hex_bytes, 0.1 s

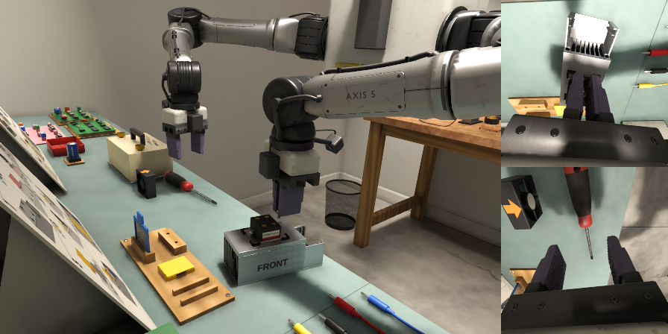R -149 258 832, 0 100 0, 68 0 73, 56. L 68 258 539, 0 100 -1, 41 0 -91, 8. Camera 368, 1 34 94, 100 -3 0

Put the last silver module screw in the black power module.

8008008008008008006677FB80484D80080080EF14
